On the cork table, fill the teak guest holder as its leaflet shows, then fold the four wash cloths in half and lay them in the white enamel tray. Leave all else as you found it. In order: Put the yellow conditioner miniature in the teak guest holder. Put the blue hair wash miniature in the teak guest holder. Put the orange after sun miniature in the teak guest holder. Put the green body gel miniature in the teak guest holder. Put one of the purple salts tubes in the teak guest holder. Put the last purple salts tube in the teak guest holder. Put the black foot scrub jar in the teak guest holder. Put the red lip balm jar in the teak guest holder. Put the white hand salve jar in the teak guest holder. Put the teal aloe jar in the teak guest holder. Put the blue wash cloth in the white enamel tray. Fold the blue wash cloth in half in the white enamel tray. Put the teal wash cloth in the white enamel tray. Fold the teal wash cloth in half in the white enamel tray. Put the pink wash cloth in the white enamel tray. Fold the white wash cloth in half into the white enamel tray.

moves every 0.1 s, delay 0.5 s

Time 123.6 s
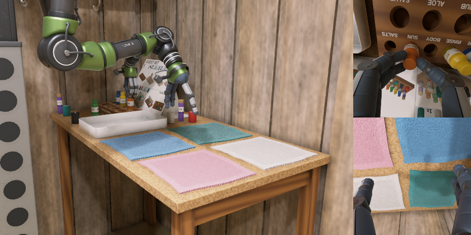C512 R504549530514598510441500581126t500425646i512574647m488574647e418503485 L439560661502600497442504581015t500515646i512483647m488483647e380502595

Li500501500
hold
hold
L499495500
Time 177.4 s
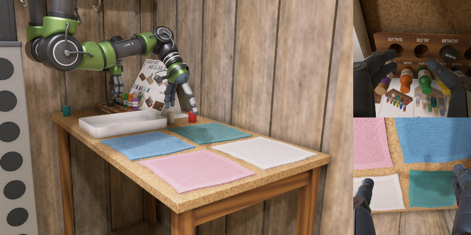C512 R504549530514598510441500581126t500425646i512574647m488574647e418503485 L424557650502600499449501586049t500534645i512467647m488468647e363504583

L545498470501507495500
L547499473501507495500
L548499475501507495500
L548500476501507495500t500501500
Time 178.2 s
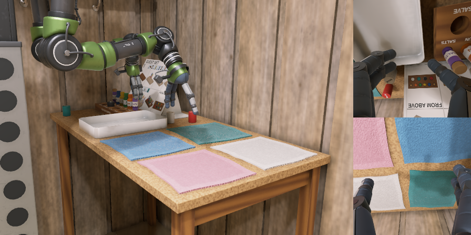C512 R504549530514599510441500581126t500425646i512574647m488574647e418503485 L452555626511599502465502593052t500535645i512466647m488466647e370504585

L551503489501507495500
L552504497501505496500
L551507507501504497500
L549509515501504498500
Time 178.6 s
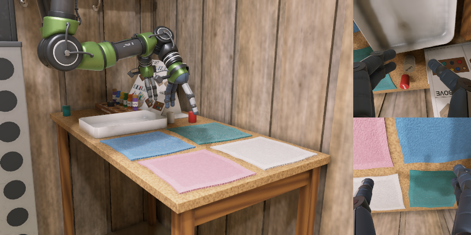C512 R504549530514598510441500581126t500425646i512574647m488574647e418503485 L472555617517598503474502597053t500536645i512466647m488466647e381503586

L545513522500503498500
L542515526500502498500
L534516525
L525515522
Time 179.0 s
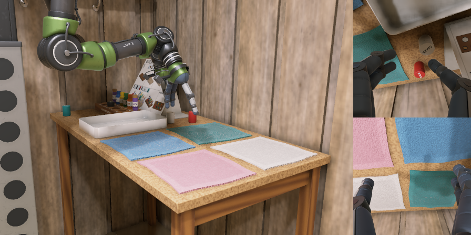C512 R504549530514598510441500581126t500425646i512574647m488574647e418503485 L491556612523597504483500598053t500536645i512466647m488466647e395499587

L515511516
L508507511
L503503506
hold
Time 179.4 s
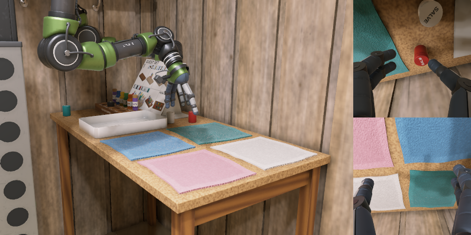C512 R504549530514598510441500581126t500425646i512574647m488574647e418503485 L508561619525597503487500599053t500536645i512466647m488466647e412492590

hold
hold
hold
hold
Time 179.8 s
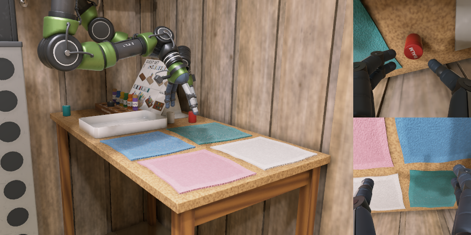C512 R504549530514598510441500581126t500425646i512574647m488574647e418503485 L516565626525597503487500599053t500536645i512466647m488466647e423484594

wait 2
L498501500
L498504500i500501500m500501500
L498509501t500496500i500503500m500503500
L498514501t500498500i500502500m500502500
L498516501500501499500t500496500i500503500m500503500
L498515500t500500501i500501500m500501500
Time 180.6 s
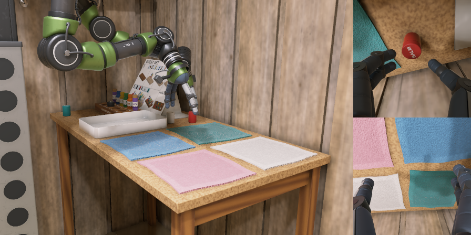C512 R504549530514598510441500581126t500425646i512574647m488574647e418503485 L516566627525597503487500599053t500536645i512466647m488466647e423484594

L497511499m500500499
L498506499t500501500i500499500m500499500
L498502500
hold
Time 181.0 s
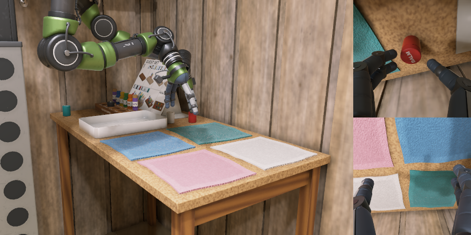C512 R504549530514598510441500581126t500425646i512574647m488574647e418503485 L516570627525597503487500599049t500533645i512468647m488468647e425482594

hold
Lt500496500i500504500m500504500
Lt500495500i500505500m500505500
Lt500495500i500505500m500505500
